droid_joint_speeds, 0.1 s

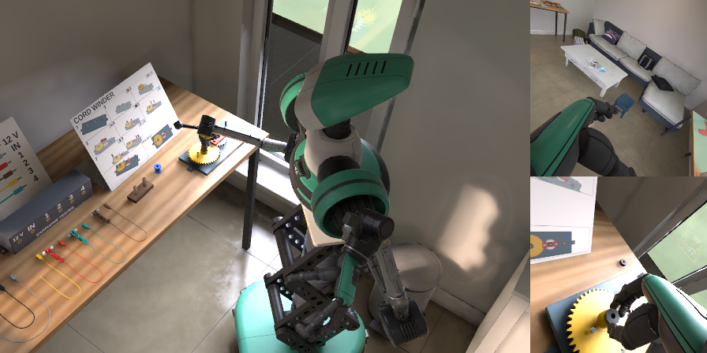R joints -6 13 23 105 -23 -96 80, 305 -514 66, 0 -2 -100, -25 -97 2, 16, tips 14 28 124, 24 61 125, 6 57 123, -10 43 56, -22 42 51. L joints -27 54 102 144 66 -115 107, 222 504 568, 85 -1 -53, 8 -98 15, 96, tips 15 12 123, 21 -106 124, 4 -106 125, -13 -107 122, -28 -104 102. Torso joints 341. Base. Camera 497 1119 1613, -18 -67 -72, -98 18 8

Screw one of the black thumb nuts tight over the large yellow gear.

[0.67, -0.13, 0.19, -0.65, -0.37, -0.66, 0.84, 0.99, 0.000, 0.000, 0.000, 0.008, 0.016, 0.004, 0.000, 0.009, 0.011, 0.000, 0.000, 0.000, 0.000, 0.000, 0.000, 0.00, -0.01, 0.00, 0.01, 0.00, 0.00, 0.00, 0.00, 0.000, 0.000, 0.000, 0.000, 0.000, 0.000, 0.000, 0.000, 0.000, 0.000, 0.000, 0.000, 0.000, 0.000, 0.000, 0.004, 0.000, 0.000, 0.00]
